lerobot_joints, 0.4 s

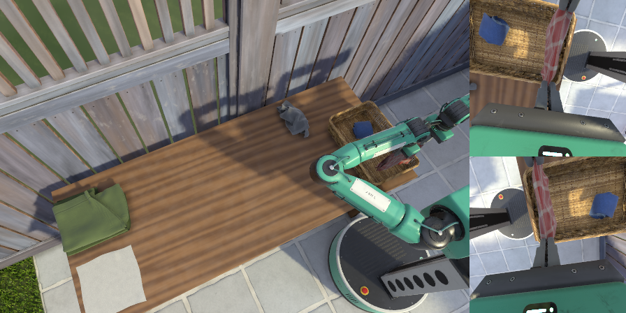R joints 101 36 -84 130 104 -86 5, 389 -72 1083, -1 15 -99, 100 0 -1, 2. L joints 101 35 -84 129 104 -86 5, 394 64 1084, 0 -13 -99, -100 -1 0, 3. Torso joints 637. Base. Camera 136 954 2326, 39 -19 -90, -43 -90 1
{"right_j1.pos": 100.5, "right_j2.pos": 35.9, "right_j3.pos": -83.9, "right_j4.pos": 129.9, "right_j5.pos": 104.1, "right_j6.pos": -85.5, "right_j7.pos": 5.2, "right_grip.pos": 2, "left_j1.pos": 101.0, "left_j2.pos": 35.1, "left_j3.pos": -84.3, "left_j4.pos": 129.0, "left_j5.pos": 104.0, "left_j6.pos": -86.1, "left_j7.pos": 5.3, "left_grip.pos": 3, "t1.pos": 636.7, "forward.pos": 0.0, "left.pos": 0.0, "turn_left.pos": 0.0}

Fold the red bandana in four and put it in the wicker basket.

{"right_j1.pos": 100.6, "right_j2.pos": 36.0, "right_j3.pos": -83.9, "right_j4.pos": 130.0, "right_j5.pos": 104.2, "right_j6.pos": -85.7, "right_j7.pos": 5.1, "right_grip.pos": 3, "left_j1.pos": 101.1, "left_j2.pos": 35.0, "left_j3.pos": -84.3, "left_j4.pos": 128.9, "left_j5.pos": 104.0, "left_j6.pos": -86.2, "left_j7.pos": 5.5, "left_grip.pos": 5, "t1.pos": 636.7, "forward.pos": -0.7, "left.pos": -2.1, "turn_left.pos": -0.1}
